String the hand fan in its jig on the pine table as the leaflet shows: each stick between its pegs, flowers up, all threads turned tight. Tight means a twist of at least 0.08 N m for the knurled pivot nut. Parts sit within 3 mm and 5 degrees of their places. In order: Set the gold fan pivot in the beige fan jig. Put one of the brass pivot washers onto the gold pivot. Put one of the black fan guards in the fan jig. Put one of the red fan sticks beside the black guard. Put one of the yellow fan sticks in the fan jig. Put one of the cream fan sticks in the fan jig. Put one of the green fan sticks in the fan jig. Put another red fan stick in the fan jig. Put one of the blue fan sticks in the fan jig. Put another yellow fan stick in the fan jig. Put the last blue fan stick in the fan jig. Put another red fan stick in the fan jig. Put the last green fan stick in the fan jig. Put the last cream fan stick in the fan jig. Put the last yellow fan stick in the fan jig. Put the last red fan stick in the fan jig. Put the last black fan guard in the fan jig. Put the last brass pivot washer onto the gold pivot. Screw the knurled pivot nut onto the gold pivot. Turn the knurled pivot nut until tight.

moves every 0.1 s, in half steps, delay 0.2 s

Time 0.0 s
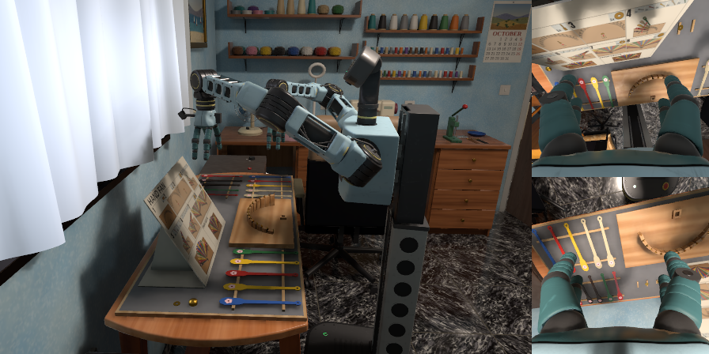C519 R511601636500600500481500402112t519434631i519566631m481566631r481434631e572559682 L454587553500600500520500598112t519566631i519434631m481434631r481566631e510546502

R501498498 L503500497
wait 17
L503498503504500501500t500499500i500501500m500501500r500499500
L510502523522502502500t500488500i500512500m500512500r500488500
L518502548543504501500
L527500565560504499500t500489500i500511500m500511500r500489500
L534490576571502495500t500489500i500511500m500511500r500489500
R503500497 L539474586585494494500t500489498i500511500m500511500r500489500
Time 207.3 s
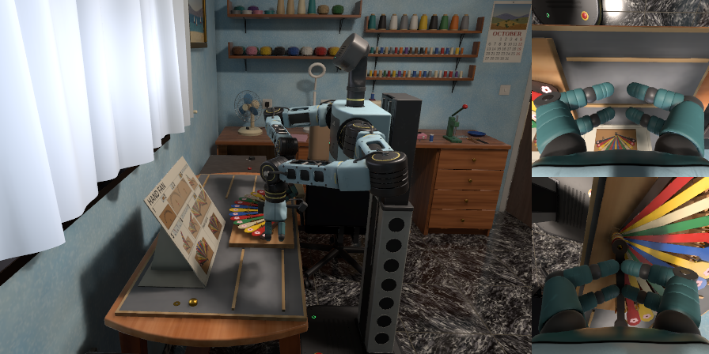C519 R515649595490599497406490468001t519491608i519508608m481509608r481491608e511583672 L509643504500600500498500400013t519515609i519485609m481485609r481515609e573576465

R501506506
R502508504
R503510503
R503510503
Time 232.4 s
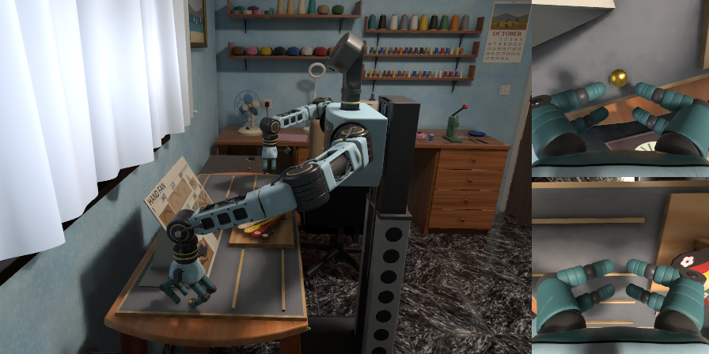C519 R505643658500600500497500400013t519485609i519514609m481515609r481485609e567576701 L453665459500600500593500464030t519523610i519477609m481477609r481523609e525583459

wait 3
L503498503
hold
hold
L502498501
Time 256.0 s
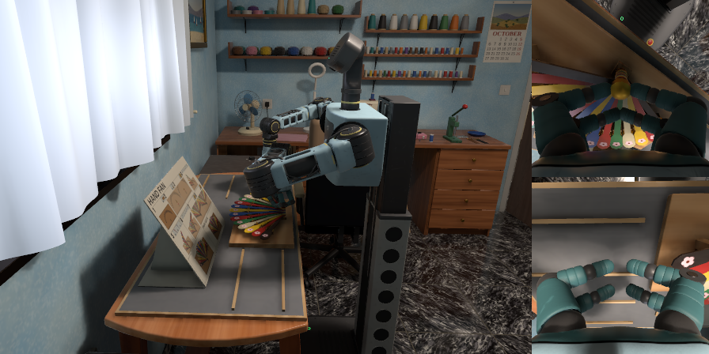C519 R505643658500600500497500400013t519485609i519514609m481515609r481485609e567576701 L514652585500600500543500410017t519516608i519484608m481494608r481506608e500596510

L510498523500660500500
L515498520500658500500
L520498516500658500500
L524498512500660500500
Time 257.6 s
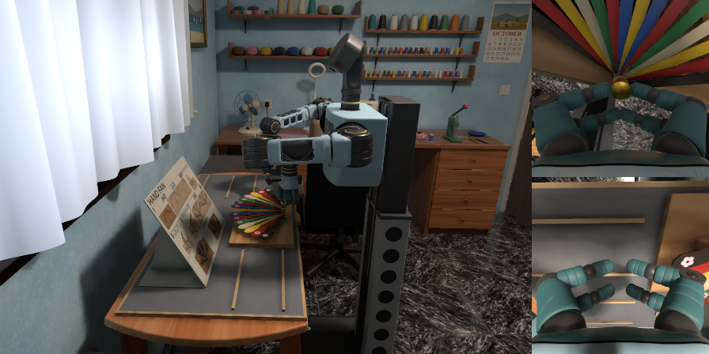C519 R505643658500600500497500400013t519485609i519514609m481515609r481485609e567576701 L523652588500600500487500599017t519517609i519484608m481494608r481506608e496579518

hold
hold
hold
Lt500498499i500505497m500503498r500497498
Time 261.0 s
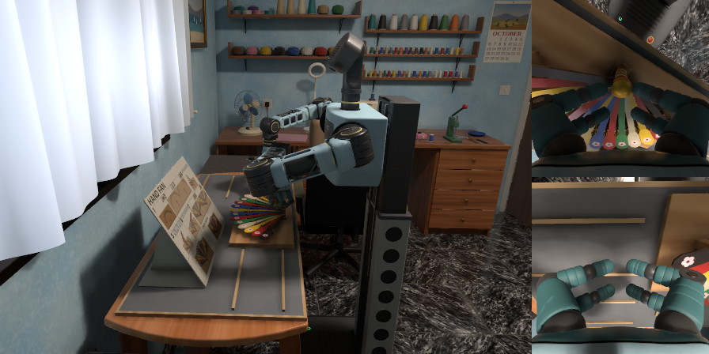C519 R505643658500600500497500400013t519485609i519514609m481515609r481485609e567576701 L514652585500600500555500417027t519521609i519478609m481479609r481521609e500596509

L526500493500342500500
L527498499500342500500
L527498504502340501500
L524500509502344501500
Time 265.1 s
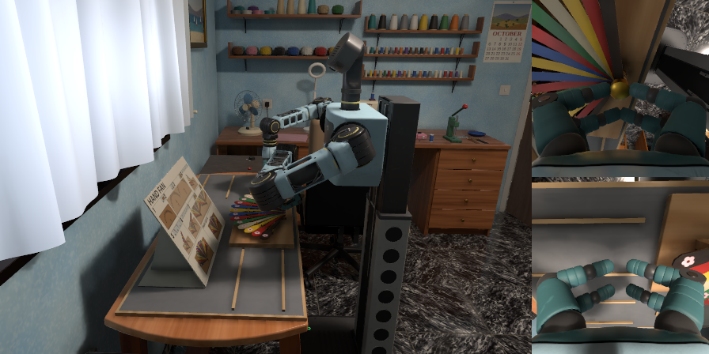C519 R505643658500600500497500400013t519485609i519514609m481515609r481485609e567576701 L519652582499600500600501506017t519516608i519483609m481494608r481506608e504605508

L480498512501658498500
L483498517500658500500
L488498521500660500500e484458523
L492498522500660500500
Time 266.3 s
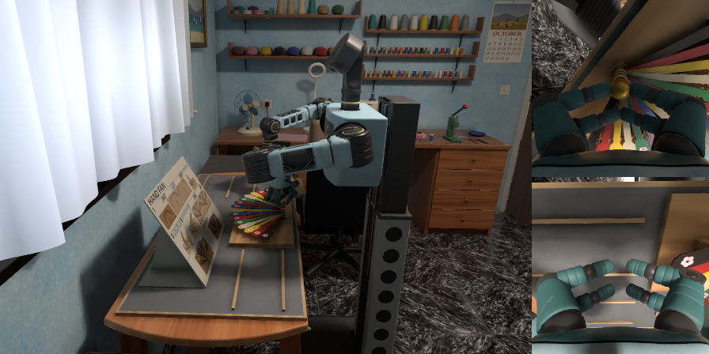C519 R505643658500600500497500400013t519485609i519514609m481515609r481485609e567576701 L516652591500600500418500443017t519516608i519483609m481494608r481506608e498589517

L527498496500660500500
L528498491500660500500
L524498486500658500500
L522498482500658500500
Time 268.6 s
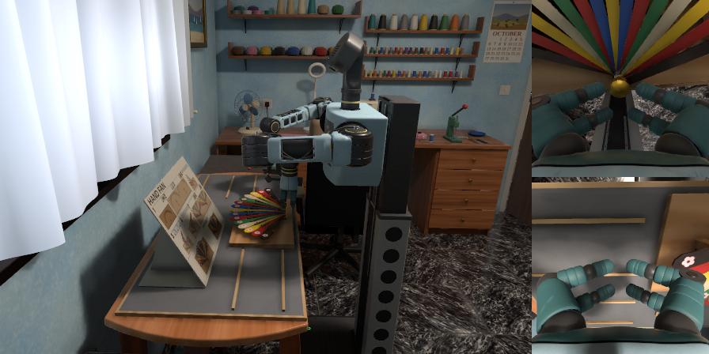C519 R505643658500600500497500400013t519485609i519514609m481515609r481485609e567576701 L523652586500600500513500599032t519524609i519476609m481480609r481520609e496578517

L501498514500406500500
L498498519500370500500
L492498519502354501500
L488500518500350500500
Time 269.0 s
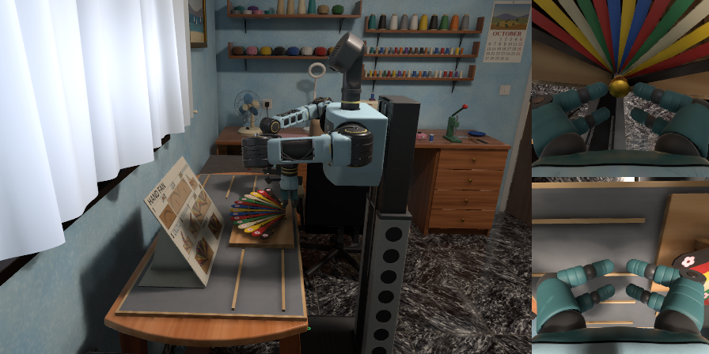C519 R505643658500600500497500400013t519485609i519514609m481515609r481485609e567576701 L523652588500600500484500599027t519521609i519478609m481479609r481521609e496579518

L485500516500348500500e502518507
L483500512500348500500
L479498506500346500500
L477498502502346501500
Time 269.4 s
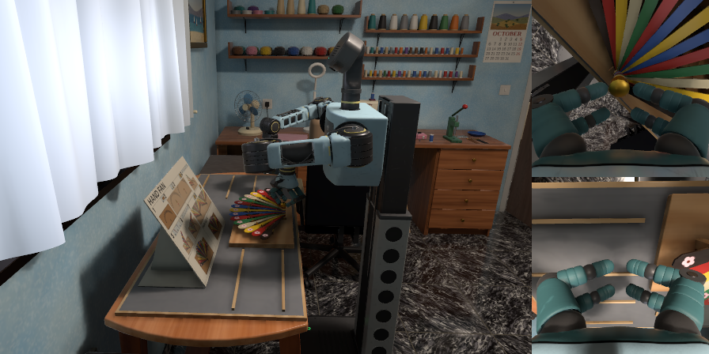C519 R505643658500600500497500400013t519485609i519514609m481515609r481485609e567576701 L521652591500600500417500556027t519521609i519478609m481479609r481521609e497583519

L477498497502346501500
L478500492500348500500
L482500488500348500500
L483500483500348500500e504518480
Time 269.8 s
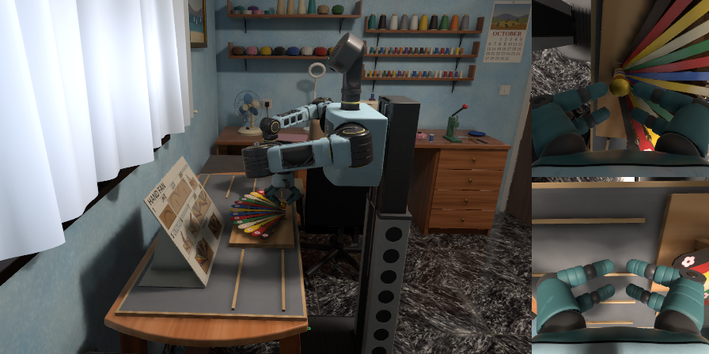C519 R505643658500600500497500400013t519485609i519514609m481515609r481485609e567576701 L517652591500600500406500466027t519521609i519478609m481479609r481521609e497587518

L486500479500346500500
L490498477500346500500
L495498475500346500500
L500500474500348500500
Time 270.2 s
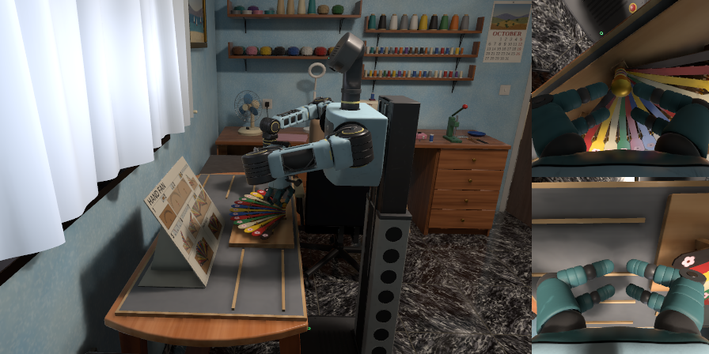C519 R505643658500600500497500400013t519485609i519514609m481515609r481485609e567576701 L514652589500600500452500412027t519521609i519478609m481479609r481521609e498589515

L503500474500348500500
L510500475500348500500e509528476
L515500476500346500500e511528480
L519498480500346500500
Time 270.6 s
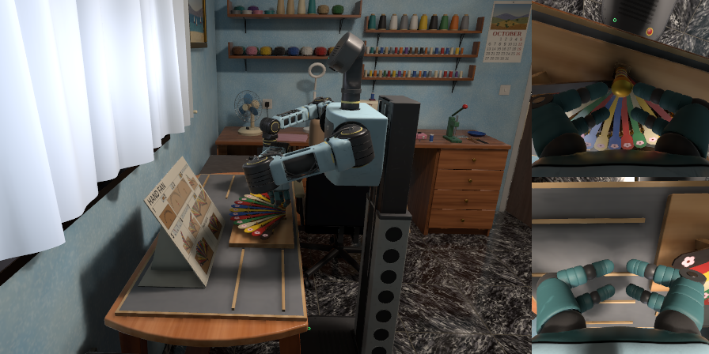C519 R505643658500600500497500400013t519485609i519514609m481515609r481485609e567576701 L514652585500600500542500409027t519521609i519478609m481479609r481521609e500595510

L523498485500346500500
L524498489500348500500
L525500495500348500500
L526500500500348500500e518542507
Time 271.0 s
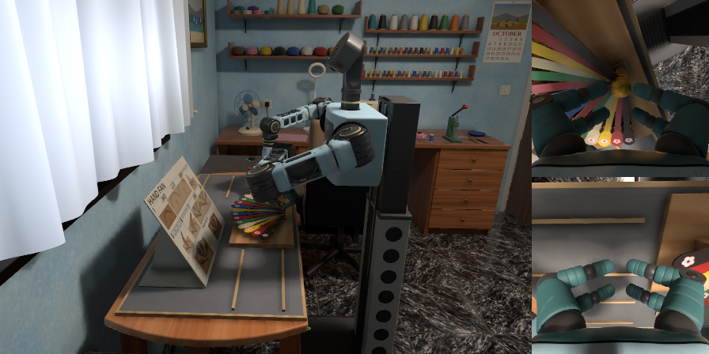C519 R505643658500600500497500400013t519485609i519514609m481515609r481485609e567576701 L517651583500600500596500471027t519521609i519479609m481479609r481521609e502600508

L526500503500346500500
L524498509500346500500
L521498512500358500500
L515500510500398500500
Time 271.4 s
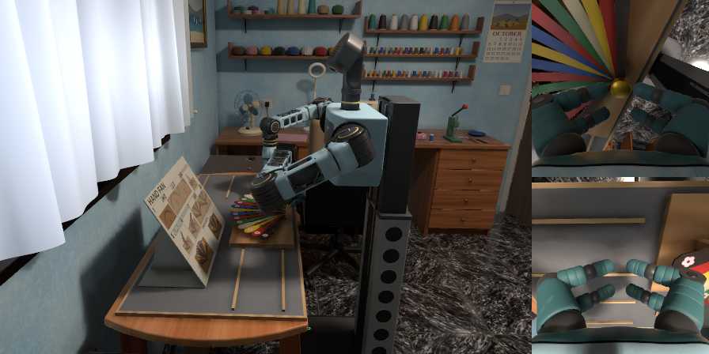C519 R505643658500600500497500400013t519485609i519514609m481515609r481485609e567576701 L521651583500600500586500551027t519521609i519479609m481479609r481521609e505608509

L509500505499442502500
hold
hold
hold
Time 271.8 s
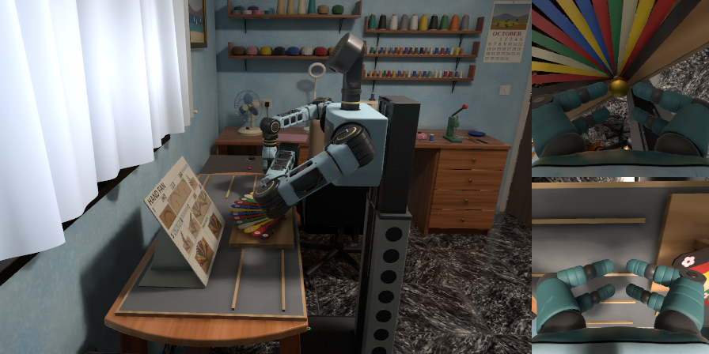C519 R505643658500600500497500400013t519485609i519514609m481515609r481485609e567576701 L522651585500600500556500583027t519521609i519479609m481479609r481521609e507612511

hold
Lt500495500i500505500m500504500r500496500
hold
Li500505500m500504500r500496500
Lt500501500i500499500m500504500r500496500
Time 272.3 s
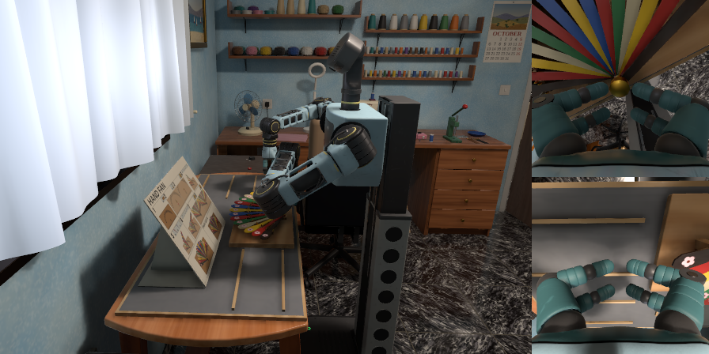C519 R505643658500600500497500400013t519485609i519514609m481515609r481485609e567576701 L522651584500600500555500583023t519519609i519480609m481480609r481520609e507612511

Lt500501500i500499500m500504501r500496501
Lm500504501r500496501
Lm500505500r500495500
Lm500505500r500495500
Lm500505500r500495500
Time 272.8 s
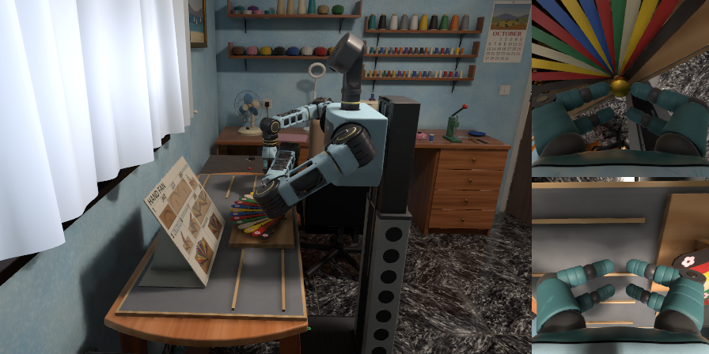C519 R505643658500600500497500400013t519485609i519514609m481515609r481485609e567576701 L522651584500600500555500583022t519519609i519481609m481486609r481514609e507612511

Lm500505500r500495500
Lm500505500r500495500
Lm500505500r500495500
Lt500498500i500503499m500501499r500499499
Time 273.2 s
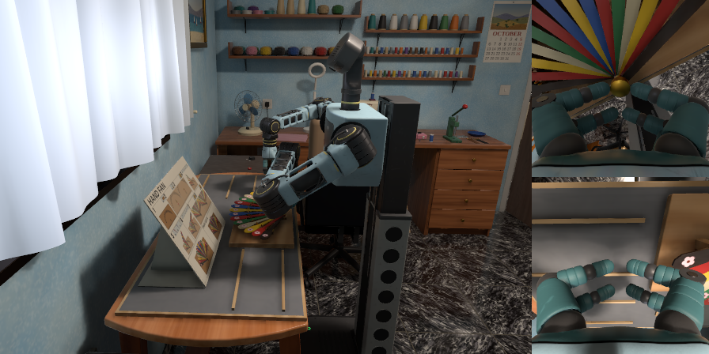C519 R505643658500600500497500400013t519485609i519514609m481515609r481485609e567576701 L522651584500600500555500583022t519519609i519481609m481491609r481509609e507612511

Lt500496498i500506497m500503497r500497497
Lt500495498i500508496m500505495r500495495
hold
L501500496500510500500t500496498
L496500492500550500500m500505497r500495497
L490500487500596500500i500507497e480464484
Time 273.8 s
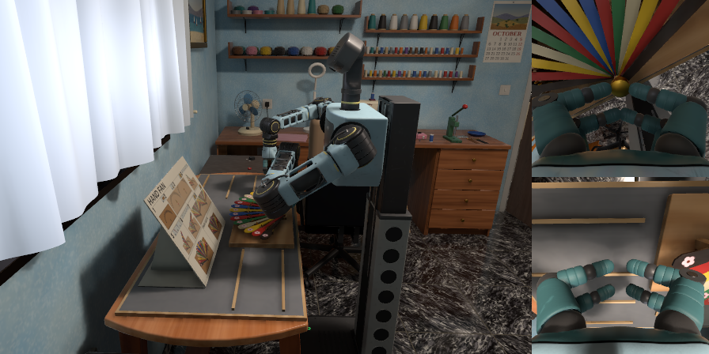C519 R505643658500600500497500400013t519485609i519514609m481515609r481485609e567576701 L522651584500600500555500583018t519517608i519483609m481494608r481506608e507612511

L483500486500630500500e474452479
L480500486500646500500e474448481
L476500491500650500500e476450485
L477500497500652500500
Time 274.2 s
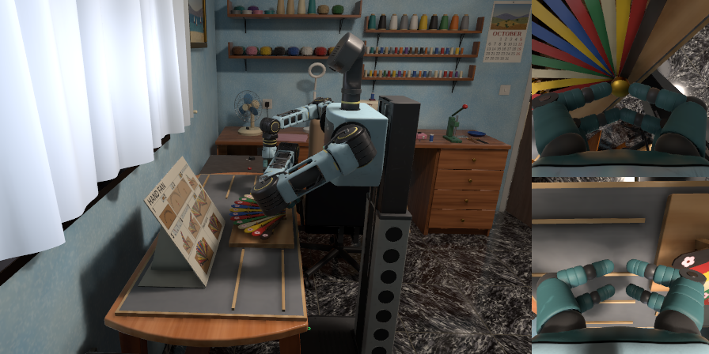C519 R505643658500600500497500400013t519485609i519514609m481515609r481485609e567576701 L521651583500600500583501556017t519517608i519483609m481494608r481506608e505608510

L477500502500654500500
L479500506500654500500
L481500510500654500500
L483500515498652499500
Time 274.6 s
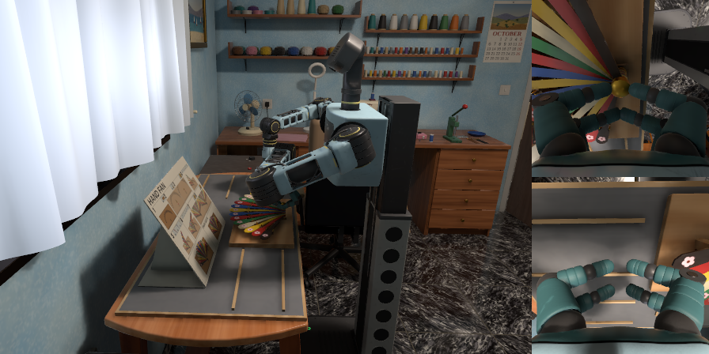C519 R505643658500600500497500400013t519485609i519514609m481515609r481485609e567576701 L517651583499600500595501467017t519517608i519483609m481494608r481506608e501599508

L486500517500652500500
L491500521500652500500e488464524
L497500523500654500500e489464527
L502500523500654500500
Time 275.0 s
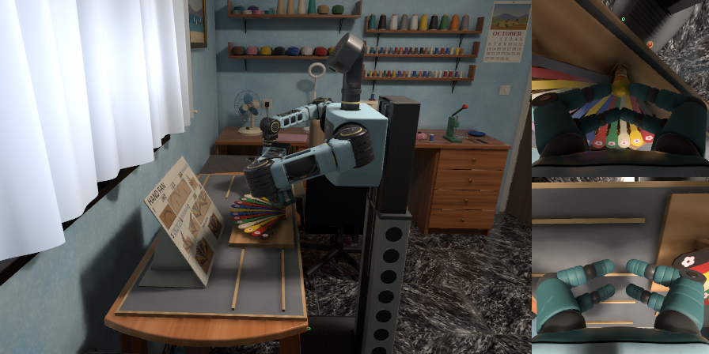C519 R505643658500600500497500400013t519485609i519514609m481515609r481485609e567576701 L514651585500600500549500413017t519517608i519483609m481494608r481506608e499595510

L508500522500654500500
L512500520500654500500
L516500518502652501500
L519500515502652501500
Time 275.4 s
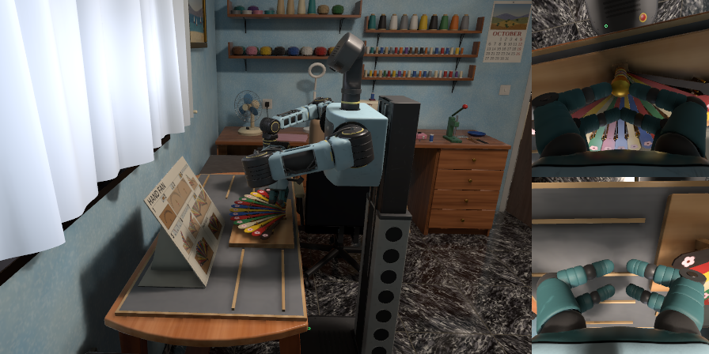C519 R505643658500600500497500400013t519485609i519514609m481515609r481485609e567576701 L514651589500600500459500409017t519517608i519483609m481494608r481506608e498589515

L522500510502652501500
L526502506500654500500e496474520
L526500500500654500500
L527500496500654500500
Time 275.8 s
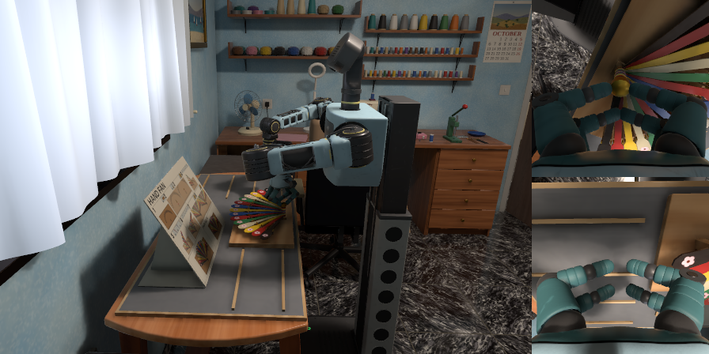C519 R505643658500600500497500400013t519485609i519514609m481515609r481485609e567576701 L516651591500600500409500459017t519517608i519483609m481494608r481506608e497587518

L523500490500654500500
L523502485500652500500
L519502482500652500500
L516502477500652500500
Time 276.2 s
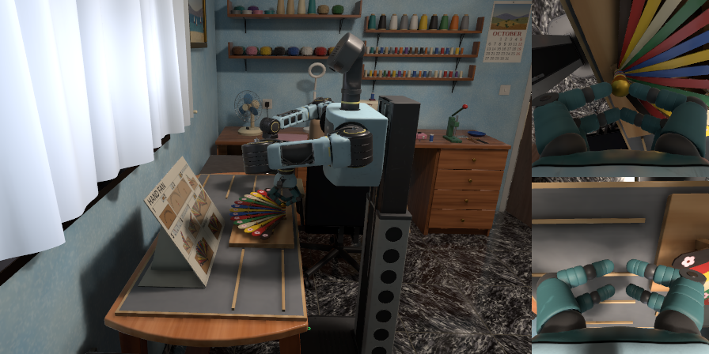C519 R505643658500600500497500400013t519485609i519514609m481515609r481485609e567576701 L521652591500600500413500550017t519517608i519483609m481494608r481506608e497582520

L512500476500654500500
L506500477500644500500e497474487
L504500483500602500500
L502500488500558500500
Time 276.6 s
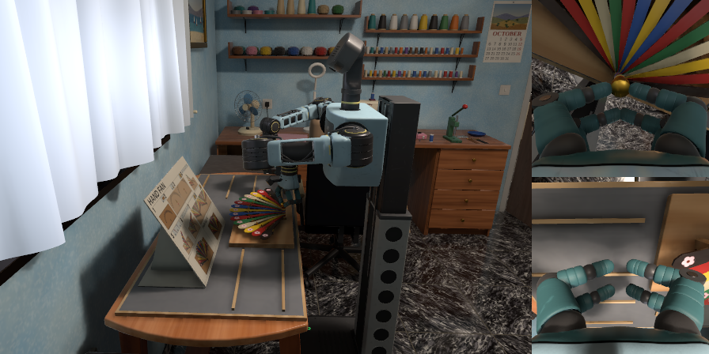C519 R505643658500600500497500400013t519485609i519514609m481515609r481485609e567576701 L523652588500600500478500598017t519517608i519483609m481494608r481506608e496579518

hold
hold
hold
hold
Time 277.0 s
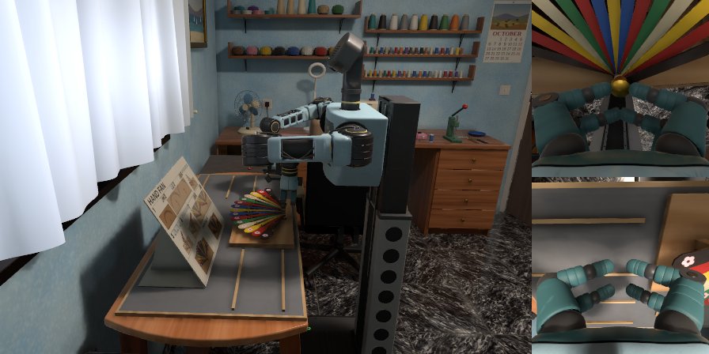C519 R505643658500600500497500400013t519485609i519514609m481515609r481485609e567576701 L523652586500600500513500599017t519517608i519483609m481494608r481506608e496578517

Lt500497499i500505497m500503498r500497498
Lt500499499i500501499m500501499r500499499
Lt500501500i500499500m500499500r500501500
Lt500504500i500497500m500497500r500503500
Lt500506500i500495500m500493500r500507500
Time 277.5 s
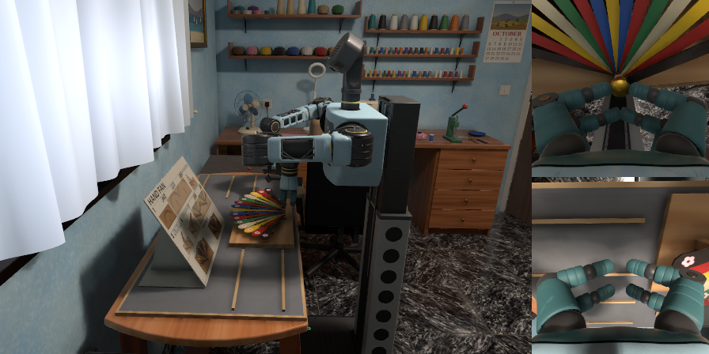C519 R505643658500600500497500400013t519485609i519514609m481515609r481485609e567576701 L523652586500600500513500599019t519517608i519482609m481493608r481507608e496578517

Lt500508500i500493500m500486500r500514500
Lt500504501i500495500
Lt500499501i500500499r500509501
L503500500500488500500i500502500
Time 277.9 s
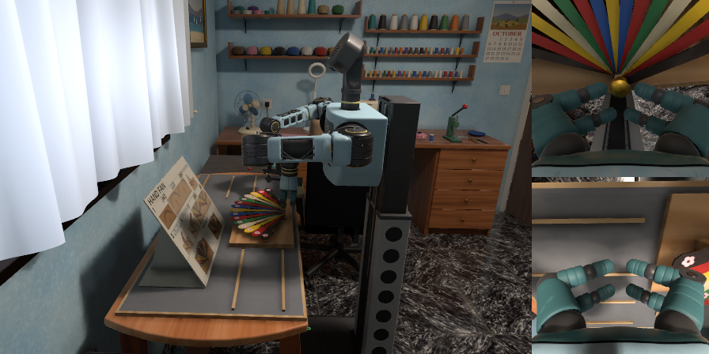C519 R505643658500600500497500400013t519485609i519514609m481515609r481485609e567576701 L523652586500600500513500599031t519524609i519477609m481485608r481515608e496578517

L502500507500446500500m500498501
L500500516500400500500
L496500520502366501500
L492498522502350501500
